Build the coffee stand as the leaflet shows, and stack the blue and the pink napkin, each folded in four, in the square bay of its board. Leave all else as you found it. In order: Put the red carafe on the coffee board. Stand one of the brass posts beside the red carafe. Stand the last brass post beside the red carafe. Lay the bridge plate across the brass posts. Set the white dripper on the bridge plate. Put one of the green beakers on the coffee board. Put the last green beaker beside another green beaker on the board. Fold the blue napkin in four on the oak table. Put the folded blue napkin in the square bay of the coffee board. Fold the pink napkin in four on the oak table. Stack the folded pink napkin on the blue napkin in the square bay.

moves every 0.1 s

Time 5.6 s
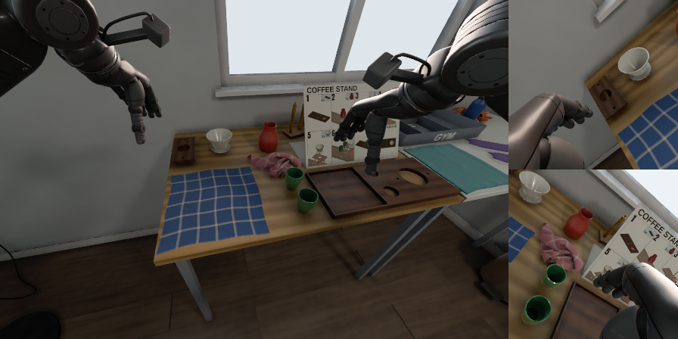C540 R552555330500600500485500599096t515488623i521606624m504606625r487607622l472604602e620543278 L445549343500600500515500401096t515512623i521394624m504394625r487393622l472396602e395538273

R499499499 L499499499
R500495498 L500495498e502503502
R500487497501500500500e497497503 L500486497501500500500e506502504
R500477496e494494504 L500477496e510499505
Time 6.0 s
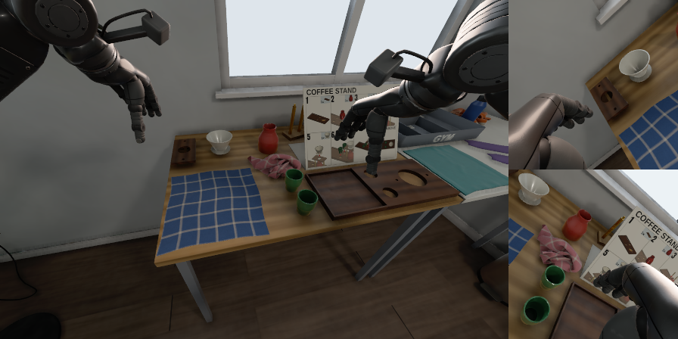C540 R553554331500600500485500599096t515488623i521606624m504606625r487607622l472604602e620543279 L445548343500600500515500401096t515512623i521394624m504394625r487393622l472396602e396539275

R499471497e492488505 L500471496e513493504
R499473498e494484501 L500474498e512489502
R499479499e496484499 L499479499e510489500
R500481500e497484498 L499481500e509489499
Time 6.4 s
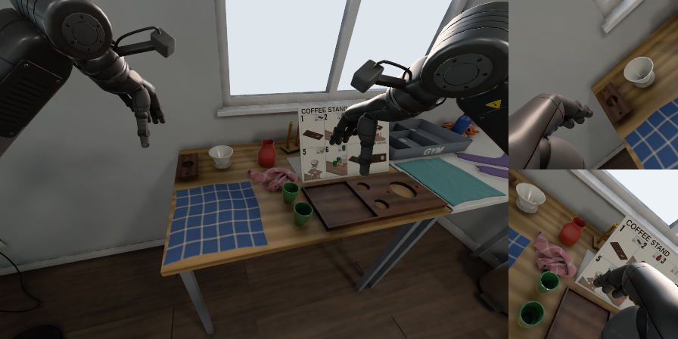C537 R551555337500600501485499599096t515488623i521606624m504606625r487607622l472604602e617549287 L443549349500600501515501401096t515512623i521394624m504394625r487393622l472396602e399547282

R499480500e497483498 L499480500e510488499
R499478500e496481498 L499479500e511488500
R499481500e497482498 L499482500e511491500
R499488501e498487497 L500489501e511496501
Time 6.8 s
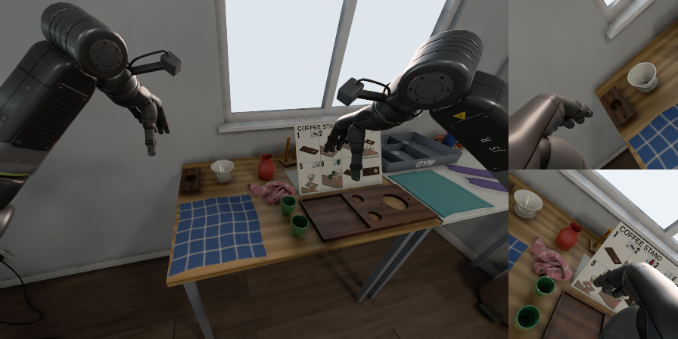C534 R550558344500600501485499599096t515488623i521606624m504606625r487607622l472604602e614553292 L443552356500600501515501401096t515512623i521394624m504394625r487393622l472396602e402553288

R499497501499500500500e498495499 L499498501499500500500e508503502
R499500500e499500501 Le505505502
hold
hold
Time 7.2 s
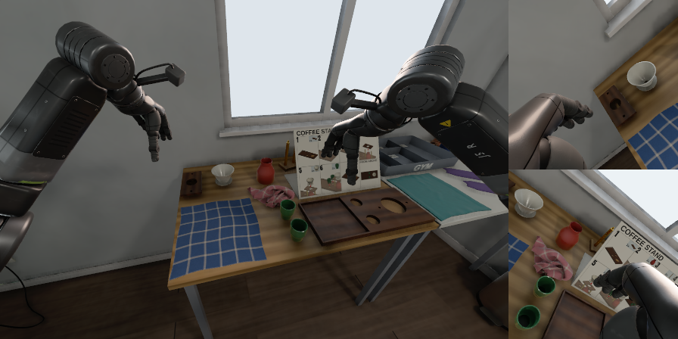C534 R550560345500600499485501599096t515488623i521606624m504606625r487607622l472604602e614554292 L442555357500600499515499401096t515512623i521394624m504394625r487393622l472396602e404557289

hold
hold
B503499496
B510496486
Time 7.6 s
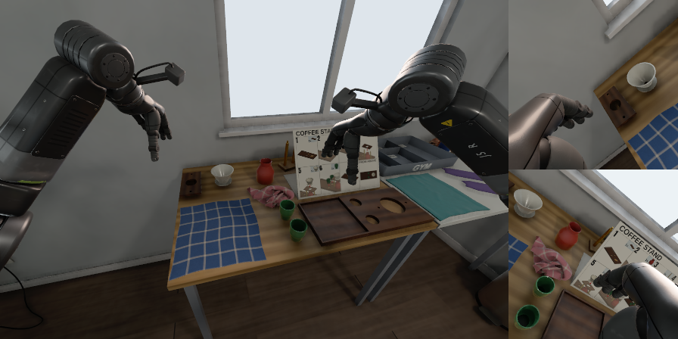C534 R550560345500600500485500599096t515488623i521606624m504606625r487607622l472604602e614554293 L442554357500600500515500401096t515512623i521394624m504394625r487393622l472396602e404557289

B519493474
B528489463
B535486453
B542482443
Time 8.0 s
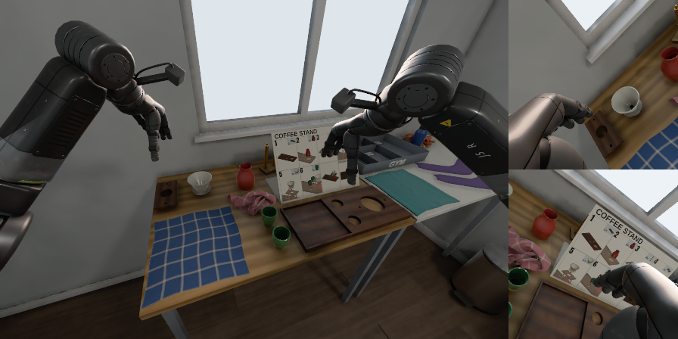C534 R550560345500600500485500599096t515488623i521606624m504606625r487607622l472604602e612554293 L442555357500600500515500401096t515512623i521394624m504394625r487393622l472396602e403557286

B548480434
B553477427
B556475422
B558474420
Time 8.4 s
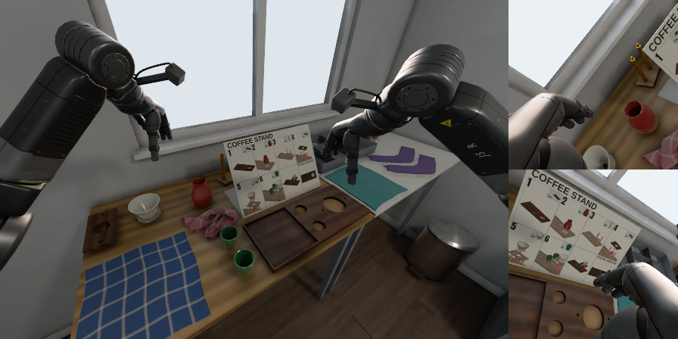C534 R550560345500600500485500599096t515488623i521606624m504606625r487607622l472604602e612554292 L442555357500600500515500401096t515512623i521394624m504394625r487393622l472396602e402557283

B559474418
B559474418
B556475422
B553476427
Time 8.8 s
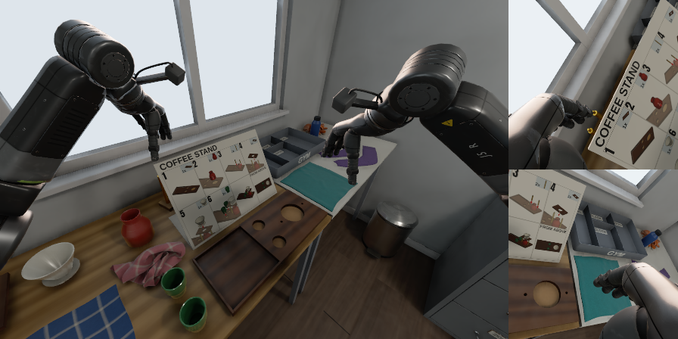C534 R550560345500600499485501599096t515488623i521606624m504606625r487607622l472604602e614554291 L442555357500600499515499401096t515512623i521394624m504394625r487393622l472396602e404556289

B550478431
B545481438
B538484447
B530488458
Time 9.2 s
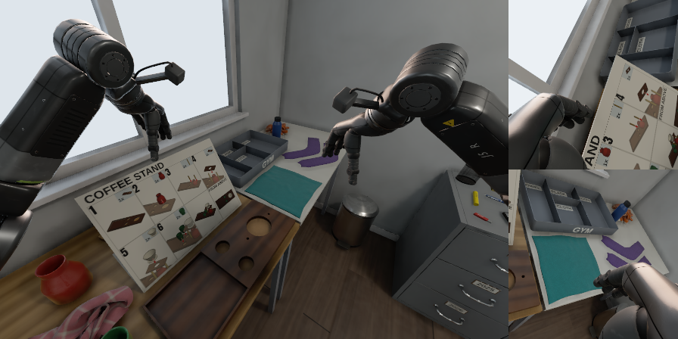C534 R550560344500600499485501599096t515488623i521606624m504606625r487607622l472604602e612554291 L442555356500600499515499401096t515512623i521394624m504394625r487393622l472396602e402556285

B523491468
B515494480
hold
hold
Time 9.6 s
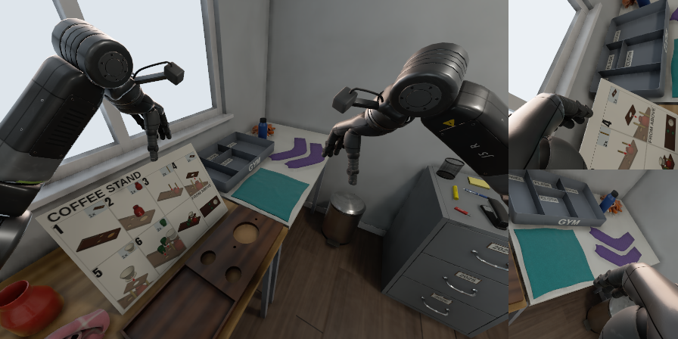C534 R550560344500600500485500599096t515488623i521606624m504606625r487607622l472604602e614554291 L442554356500600499515499401096t515512623i521394624m504394625r487393622l472396602e403556288

hold
L499499499
hold
hold
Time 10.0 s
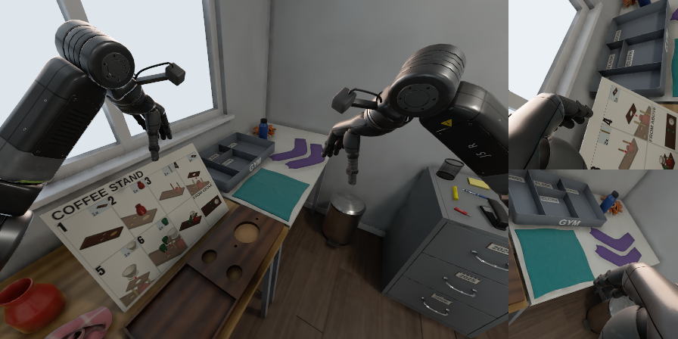C534 R550560345500600500485500599096t515488623i521606624m504606625r487607622l472604602e614554293 L442554357500600500515500401096t515512623i521394624m504394625r487393622l472396602e404557290

hold
hold
hold
hold
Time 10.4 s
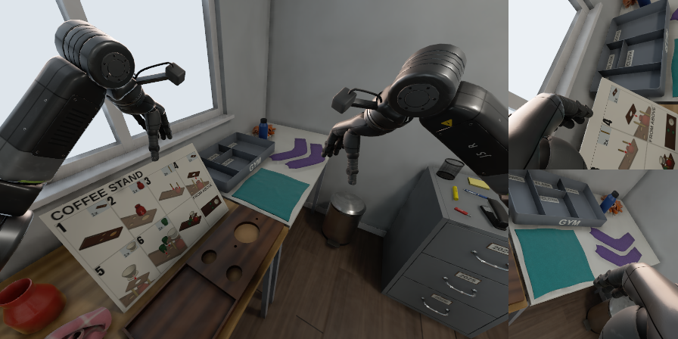C534 R550560345500600500485500599096t515488623i521606624m504606625r487607622l472604602e614554292 L442554357500600500515500401096t515512623i521394624m504394625r487393622l472396602e404556290

hold
L491502491t500495501i500505501m500506500r500506500l500504502e488500493
L481504482t500489501i500511501m500511500r500511500l500508504e475501484
L469507471t500493502i500504501m500504500r500507500l500505502e459497471
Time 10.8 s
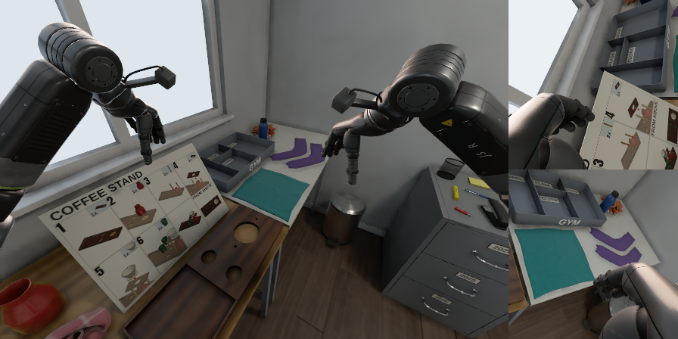C534 R550560345500600500485500599096t515488623i521606624m504606625r487607622l472604602e614554292 L438556353500600500515500401087t515504624i521403626m504402625r488401622l472401605e399557286

L463509464t500485502i500507501m500505500r500506500l500504502e453495462
L460510461t500497500i500503500m500504500l500498499e455501459
L460510461t500493500i500504500m500503500l500502501e462509460
L461511462t500507498i500498499m500502500e465512457
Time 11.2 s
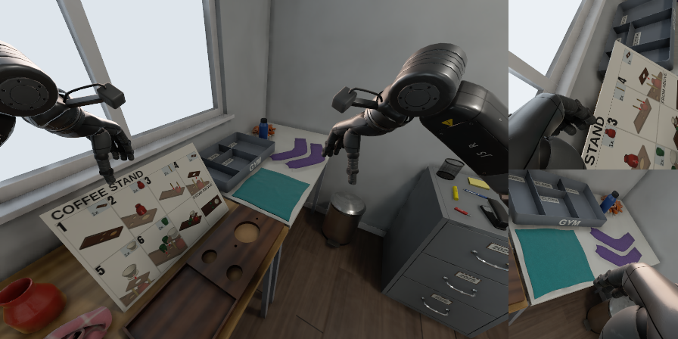C534 R550560345500600500485500599096t515488623i521606624m504606625r487607622l472604602e614554292 L424560340500600500515500401077t515497625i521406626m504405625r488405622l472402605e382557271

L461511463t500501500i500500499
L461510462t500490500i500506500m500505500
L461510462t500501500i500501500m500501500
L460510461i500498500m500499500
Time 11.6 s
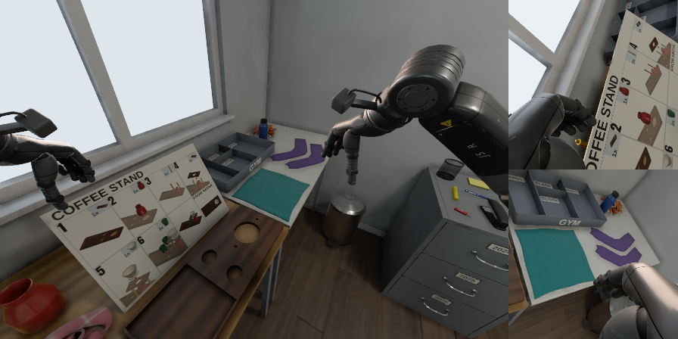C534 R550560345500600500485500599096t515488623i521606624m504606625r487607622l472604602e614554293 L407565323500600500515500401073t515496625i521408626m504408625r488405622l472404606e370561251

L461510462t500507499
L461510462
L462511462
L462514464
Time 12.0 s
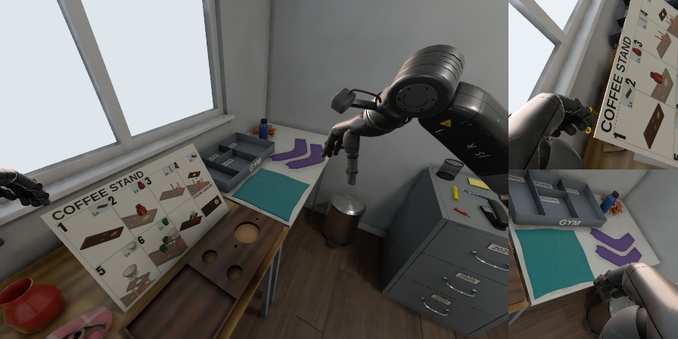C534 R550560345500600500485500599096t515488623i521606624m504606625r487607622l472604602e614554293 L391570308500600500515500401080t515501624i521406625m504406625r488405622l472404606e364561226

L462519467
L465529475
L470538485
L476546496
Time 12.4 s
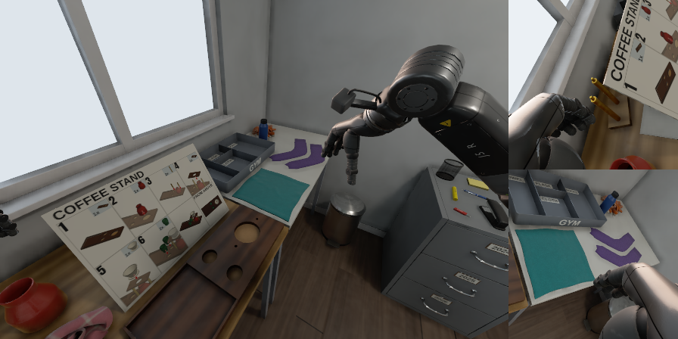C534 R550560345500600500485500599096t515488623i521606624m504606625r487607622l472604602e614554293 L377583300500600500515500401080t515501624i521406625m504406625r488405622l472404606e365552202

L480550504
L485550508
L488548507
L493538504
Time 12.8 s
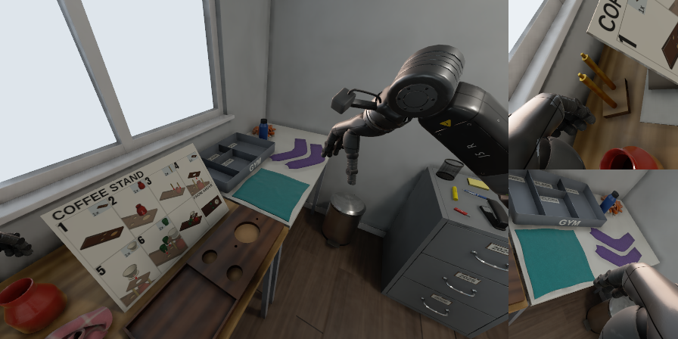C534 R550560345500600500485500599096t515488623i521606624m504606625r487607622l472604602e614554293 L371603302500600499515499401080t515501624i521406625m504406625r488405622l472404606e366551200

L497526502
L500512501501500500500
hold
hold
hold
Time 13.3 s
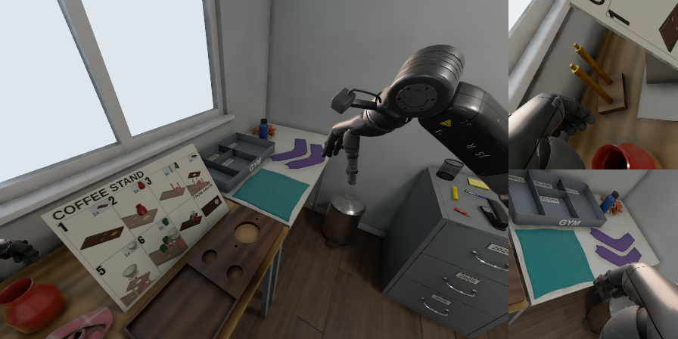C534 R550560345500600500485500599096t515488623i521606624m504606625r487607622l472604602e614554293 L371608302501600500515500401080t515501624i521406625m504406625r488405622l472404606e366551201

hold
hold
L501498500
hold
L501498500
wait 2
L501503496
L501508492
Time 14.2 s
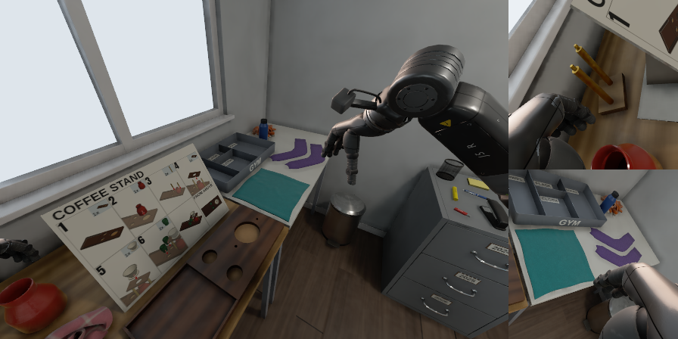C534 R550560345500600500485500599096t515488623i521606624m504606625r487607622l472604602e614554293 L371608302500600500515500401080t515501624i521406625m504406625r488405622l472404606e366551200

L500514491
L500518494
L501517497
L501513499
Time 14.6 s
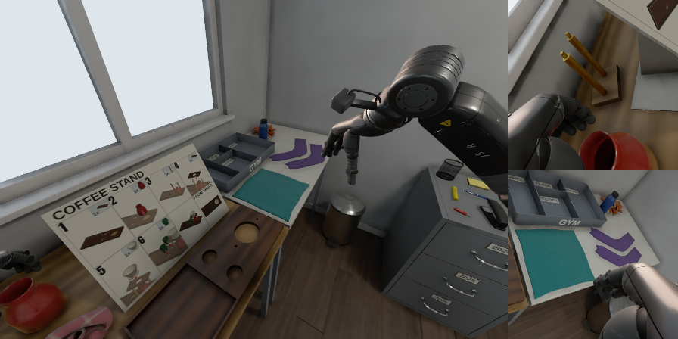C534 R550560345500600500485500599096t515488623i521606624m504606625r487607622l472604602e614554293 L371614300500600500515500401080t515501624i521406625m504406625r488405622l472404606e366550199

L501508500
L501506500
hold
hold
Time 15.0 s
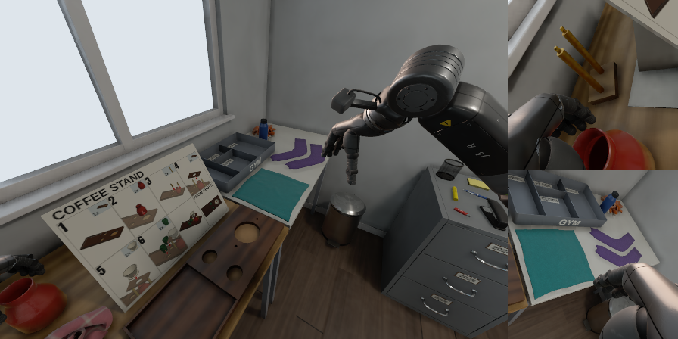C534 R550560345500600500485500599096t515488623i521606624m504606625r487607622l472604602e614554293 L371618299501600500515500401080t515501624i521406625m504406625r488405622l472404606e366550200

hold
Lt500497500i500503500m500503500r500503500l501511503
Lt500495500i500505500m500505500r500505500l501513503
Lt500495500i500505500m500505500r500505500
Lt500495500i500505500m500505500r500505500l500506500
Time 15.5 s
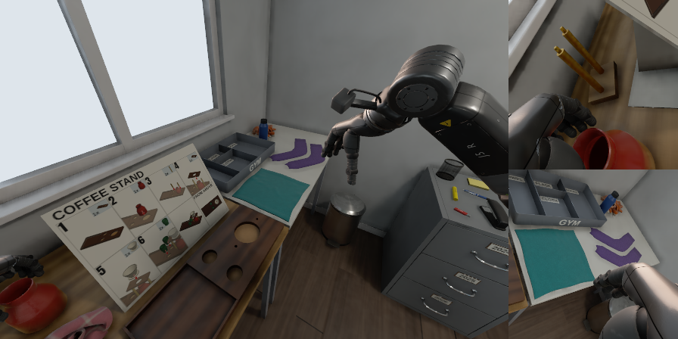C534 R550560345500600500485500599096t515488623i521606624m504606625r487607622l472604602e614554293 L371618299500600500515500401071t515496624i521410625m504410625r488410622l473416609e366550200

Lt500495500i500505500m500505500r500505500l500504500
Lt500495500i500505500m500505500r500505500l500504500
Lt500496500i500505500m500505500r500505500l500505500
Lt500496500i500505500m500505500r500505500
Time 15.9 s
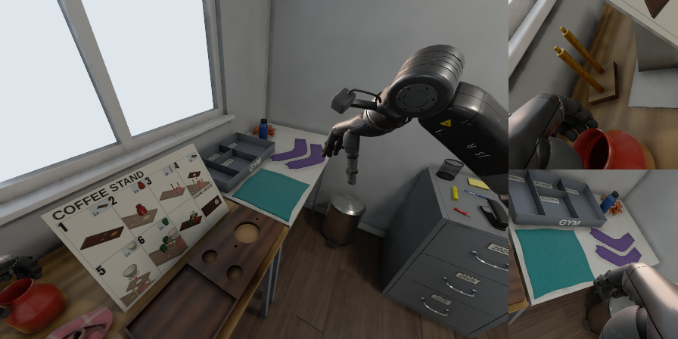C534 R550560345500600500485500599096t515488623i521606624m504606625r487607622l472604602e614554293 L371618299500600500515500401060t515491624i521416625m504416625r488416622l473422609e366550200

Lt500495500i500505500m500505500r500505500l500504500
Li500505500m500505500r500505500l500505500
Lt500496500i500505500m500505500r500505500l500505500
Lt500496500i500501500m499500500r500505500l500505500
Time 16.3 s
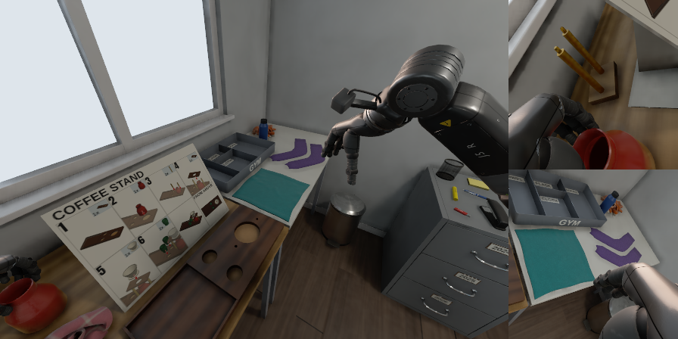C534 R550560345500600500485500599096t515488623i521606624m504606625r487607622l472604602e614554293 L371618299500600500515500401051t515487624i521421625m504421625r488421622l473427609e366550200

Lt500495500i500502500m500501500r500504500l500496500
Lt500487498i500506499m500503499
Lt501480497i500511499m500506499
Lt501479496i500511498m500507498
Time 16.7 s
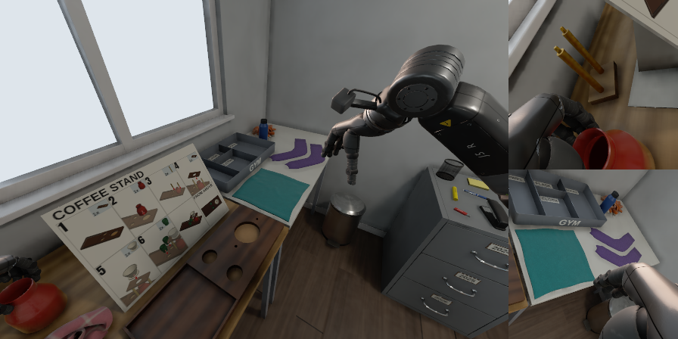C534 R550560345500600500485500599096t515488623i521606624m504606625r487607622l472604602e614554293 L371618299501600500515500401048t515484624i521422625m504421625r488426622l473425609e366550200

Lt501478496i499514498m500509498r500502500l500501500
L500493500r500503500l500502500
L501486500
L505474497
L512465493e504495489
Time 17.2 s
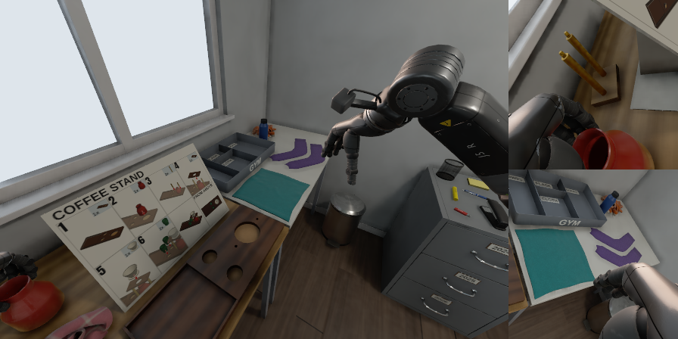C534 R550560345500600500485500599096t515488623i521606624m504606625r487607622l472604602e614554293 L371615299501600500515500401047t515484624i521422625m503422625r488429622l473426609e367549198

L521458487e505495483
L530457482e507492482
L533457480e507491482
L535460480
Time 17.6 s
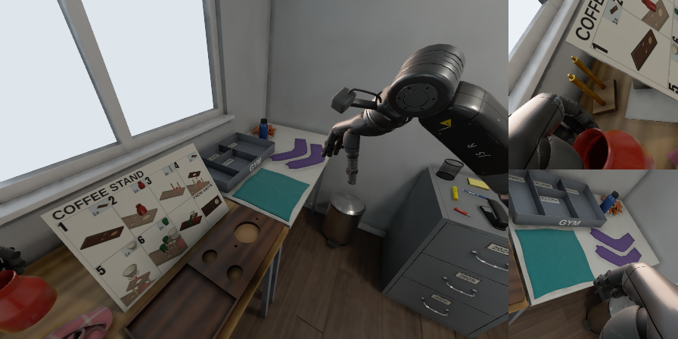C534 R550560345500600500485500599096t515488623i521606624m504606625r487607622l472604602e614554293 L382597293500600500515500401047t515484624i521422625m503422625r488429622l473426609e369546192

L538460486
L542464492
L547471503
L549479514
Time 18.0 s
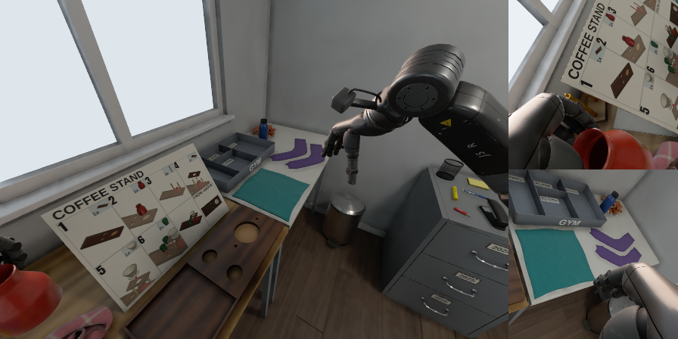C534 R550560345500600500485500599096t515488623i521606624m504606625r487607622l472604602e614554293 L398583289500600501515501401047t515484624i521422625m503422625r488429622l473426609e368548195

L550488525
L548494531e493548600
L548498534
L547498534
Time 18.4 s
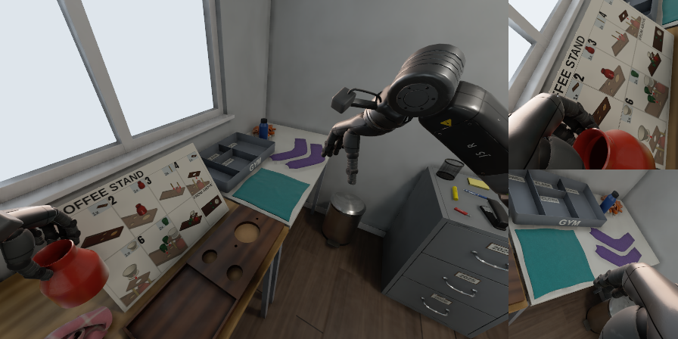C534 R550560345500600500485500599096t515488623i521606624m504606625r487607622l472604602e614554293 L417580300501600500515500401047t515484624i521422625m503422625r488429622l473426609e365565230

L548498533
L547498532e526500567
L547499532e524484554
L546498532e525475547
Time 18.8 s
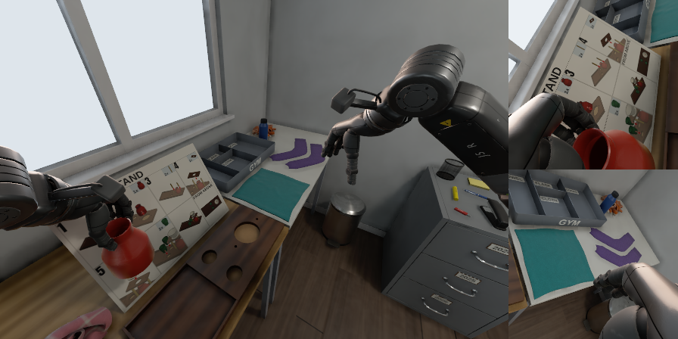C534 R550560345500600500485500599096t515488623i521606624m504606625r487607622l472604602e614554293 L435580314500600500515500401047t515484624i521422625m503422625r488429622l473426609e374566259

L546498532e530482546
L546498532e533484543
L546499532e535485539
L546500532e537488536
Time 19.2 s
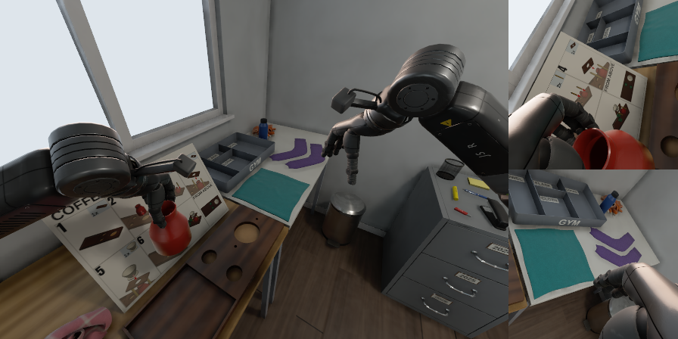C534 R550560345500600500485500599096t515488623i521606624m504606625r487607622l472604602e614554292 L454580327500600499515499401047t515484624i521422625m503422625r488429622l473426609e387559276

L545502532e540495534
L544507531e540500530
L543513530e540504526
L542517530e539506522
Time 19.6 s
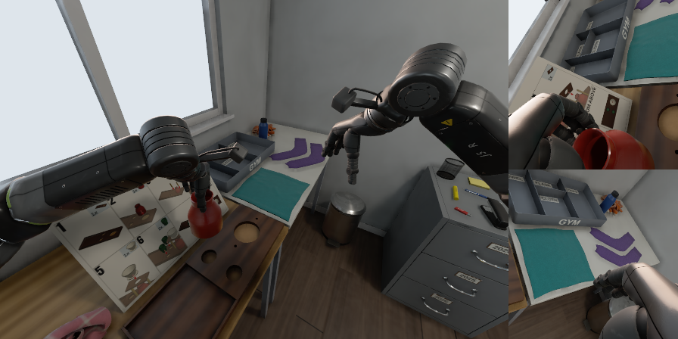C534 R550560345500600500485500599096t515488623i521606624m504606625r487607622l472604602e614554292 L472583340500600499515499401047t515484624i521422625m503422625r488429622l473426609e404557289

L539523528
L537528527
L536531526
L535532525
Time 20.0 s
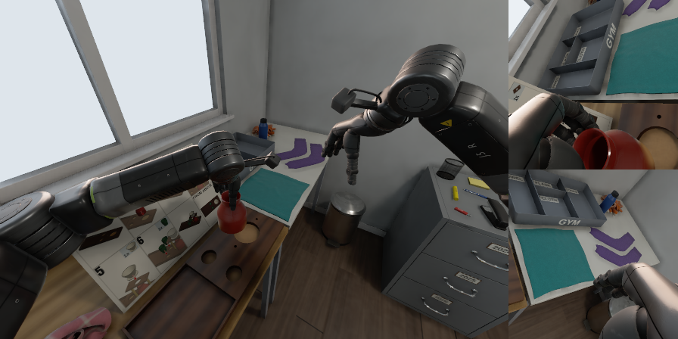C534 R550560345500600500485500599096t515488623i521606624m504606625r487607622l472604602e614554292 L487594352500600499515500401047t515484624i521422625m503422625r488429622l473426609e419562296

L529533520
L522532515
L511526508e512512501
L503518502e503508500
